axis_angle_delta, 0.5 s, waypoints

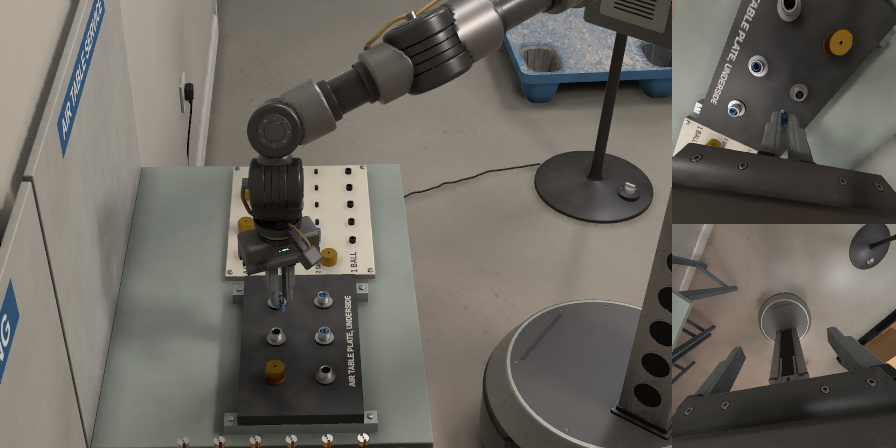R 309 -65 1236, 0 0 -100, 0 -100 0, 110. L 258 839 958, 0 -1 -100, 52 85 0, 10. Camera -546 1775 2088, 47 -62 -63, -80 -60 1

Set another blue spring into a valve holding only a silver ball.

right position: 0.1 0.0 0.0; rotation: -0.13 0.79 -0.60 0.1
left position: -1.3 2.9 -1.0; rotation: 0.89 0.46 -0.06 0.5; gripper: 0.9
